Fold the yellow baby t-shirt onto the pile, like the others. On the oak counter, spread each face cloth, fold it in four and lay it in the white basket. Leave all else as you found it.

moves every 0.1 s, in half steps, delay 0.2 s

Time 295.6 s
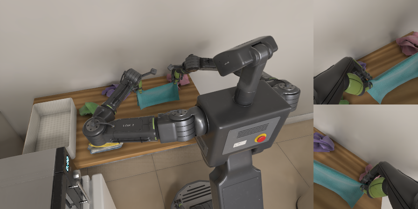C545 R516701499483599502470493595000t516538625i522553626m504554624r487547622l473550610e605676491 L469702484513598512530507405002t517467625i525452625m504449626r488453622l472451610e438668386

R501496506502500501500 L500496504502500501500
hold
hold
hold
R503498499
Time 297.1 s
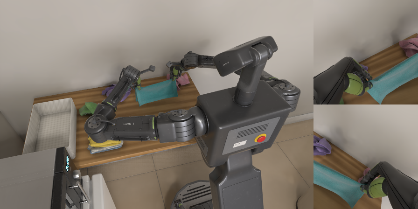C545 R514700504482598503470491595000t516538625i522553626m504554624r487547622l473550610e605674491 L467701489513598513530509405002t517467625i525452625m504449626r488453622l472451610e438669389

hold
hold
hold
hold
hold
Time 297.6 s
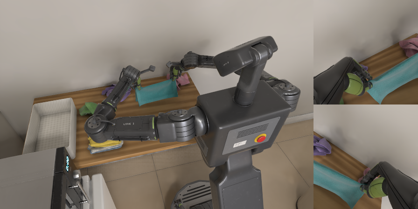C545 R514700504482598503470491595000t516538625i522553626m504554624r487547622l473550610e605674491 L467701489513598513530509405002t517467625i525452625m504449626r488453622l472451610e438669389

hold
hold
hold
hold
hold
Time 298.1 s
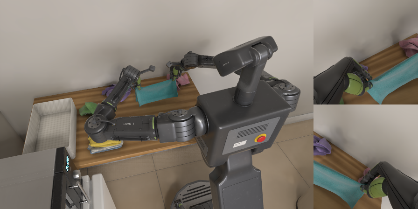C545 R514700504482598503470491595000t516538625i522553626m504554624r487547622l473550610e605674491 L467701489513598513530509405002t517467625i525452625m504449626r488453622l472451610e438669389

hold
hold
hold
hold
R501512506 L501510506
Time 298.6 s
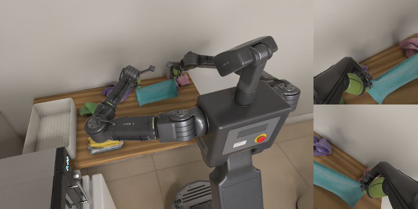C545 R514700504482598503470491595000t516538625i522553626m504554624r487547622l473550610e605674491 L467701489513598513530509405002t517467625i525452625m504449626r488453622l472451610e438669389

R498526511503500499500 L499524513502500501500
R498530511 L500530512
R501526503502500501500 L500526504503500502500
R503520495503500502500 L503522495
R507518485505500503500 L507516485506500501500
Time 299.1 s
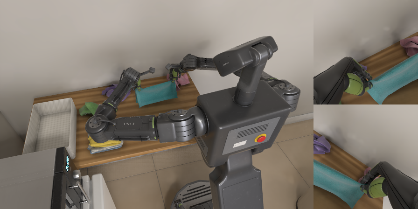C545 R514704506483598504470491595000t516538625i522553626m504554624r487547622l473550610e605677491 L467704491512598514530509405002t517467625i525452625m504449626r488453622l472451610e438671390

R510516476508500502500 L509514477508500502500
R513514471508500502500 L512514470506500501500
R513516468506500501500 L513514468506500501500
R512516470505500503500 L514516469506500501500
R511516471505500503500 L512516472505500503500
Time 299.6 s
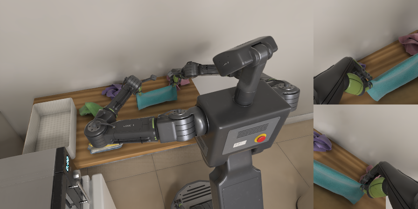C545 R515710502481598509470485594000t516539625i522553626m504554624r487547622l473550610e607681490 L468711487511598519530515406002t517467625i525452625m504449626r488453622l472451610e438671384

R511518474504500500500e501508498 L511516474505500503500
R510516476504500500500 L511518474506500501500
R510516476506500501500 L510518473504500500500
R510518473506500501500 L508516475504500500500m501509496
R510518473503500502500 L510518476505500503500
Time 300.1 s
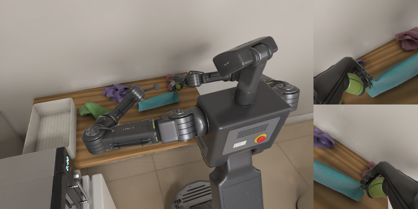C545 R517716495479597514471480593000t516539625i522554626m504554624r487547622l473550610e608685489 L470716480509597524530521407002t517467625i525451625m504449626r488453622l472451610e438670377

R510518476503500502500 L510518476505500503500
R510518476506500501500 L512518477506500501500
R511518474506500501500 L510518476506500501500
R511518474505500503500 L511516474506500501500
R510518473506500501500 L510516473505500503500
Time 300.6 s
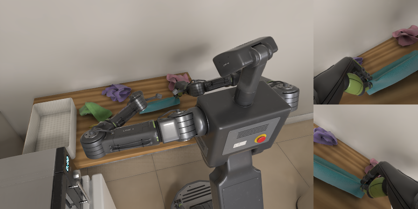C545 R519721489478596519471475592000t516539625i522554627m504554625r487547622l473550610e608689487 L472722474508595529530525408002t517467625i525452625m504449627r488453622l472451610e438668371

R511518474508500502500e494508494 L508518475507500504500
R510516473508498502500 L508518475508500502500
R508516475508500502500 L511518474508500502500
R510518473506500501500 L511516474508500502500
R511516474508500502500 L511516474508500502500
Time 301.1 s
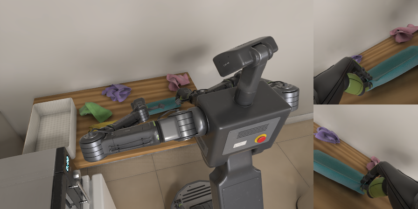C545 R521726482476594525471468590000t516539625i522554627m504555625r487547622l473550610e607693486 L474727467506594535529532410002t517467625i525451625m504449627r488453622l472451610e439666366

R511516474508500502500 L511516474508500502500
R510518473508500502500 L510516473508500502500
R510516473508500502500 L510516473508500502500
R511514474507500504500 L510514476506500501500
R508508484503500502500i498484494 L507508485503500502500
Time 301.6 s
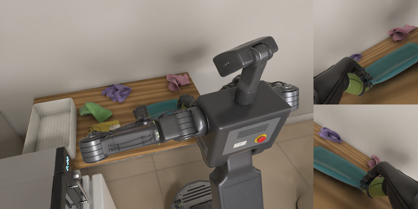C545 R523732475474591532472461588000t516539625i522554627m504555625r487547622l473550610e606698483 L476732460503591542528539412002t517467625i525451625m504449627r488453622l472451610e439664364

hold
L503498499
hold
Ri498485494 Lm501509495
R504496498496500500500t501511496i499495498m500503500r499508501l498506501 L504496498497500498500t500486495i496502499m500499498r499491501l498493501
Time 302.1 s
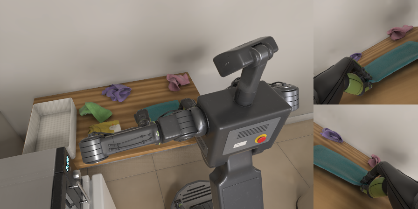C545 R524734472473590535473458587000t516539625i522553627m504555625r487547622l473550610e605700481 L477735457502590544528542414002t517467625i525451625m504449627r488453622l472451610e440665363

R502496497492500498500t500490500i500515502m500514501r499519502l497520502e498492503 L504496498492500498500t499506499i497484502m500486500r499477502l497480502
R502496497490500496500t500476500i500523500m500519501r499526500l499527500 L504494498491500499500t499521499i498471501m500471498r500471500l500468500
R502494497492500498500t500473500i499522499m500521500r500523499l501524499 L502494497491500499500t499525500i499469499m501473499r500474499l501476499
R505494496492500498500t500483500i500516498r502513498l502513498 L502494497490500496500t499517500i499481498m501484499r501485498l502487499
R505494496490500496500i500507499r502508499l502507499 L503492495490500496500i499491499m500494500r501493499l502493499
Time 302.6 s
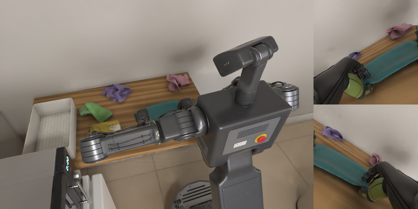C545 R524733472474592529472464589031t515524625i521570628m504570626r486570623l471572611e605699482 L478734456504592539528537411034t515479625i522431627m503428626r487428623l470425611e440664363

R503494495490500496500t500499500i500502499l501503499 L503492495490500496500t500501500m500498500
R503492495489500498500r500502500 L505494496490500496500r500499500l501497499
R503492495489500498500 L505492496490500496500
R504490498490500496500 L502488497489502498500
R504480500491498495500 L503470499487508502500
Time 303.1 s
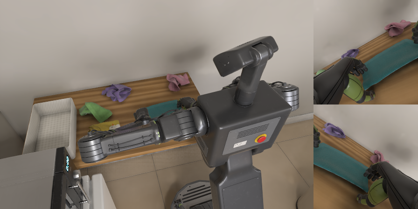C545 R525732470477595522471472592052t515513625i521580625m504580625r488581622l473582609e606699482 L478733455507595531529528409057t515490624i521417626m504417626r488417622l472415610e440662363

R505466503493494493500 L504452505483516504500
R507462504494494491500 L506454509483522504500
R507464507494494491500e498474515 L508466510486526503500
R507470507493494493500e502478513 L508478510492528505500
R509474508494494494500e507480511 L510486511497530505500
